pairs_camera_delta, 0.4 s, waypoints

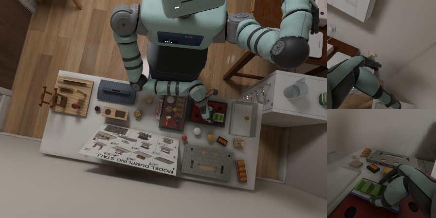R 262 39 1138, 63 21 74, -17 98 -13, 22, tips 13 16 104, 13 63 106, 5 37 53. L 487 -269 735, 0 97 25, -91 10 -40, 81, tips 13 10 103, 18 -89 104, 3 -90 105. Base. Camera 1184, 0 -14 -99

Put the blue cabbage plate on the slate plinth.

R: position x=-1 y=+4 z=+5 rotation rx=-0.4 ry=+1.0 rz=+0.8 grip=-16 thumb thumb_x=+1 thumb_y=+10 thumb_z=-2 index index_x=+1 index_y=-10 index_z=-2 middle middle_x=+0 middle_y=+0 middle_z=+1 | L: position x=+0 y=+0 z=+0 rotation rx=+0.0 ry=+0.1 rz=+0.0 | base forward=+0 left=+1 turn_left=+0.0
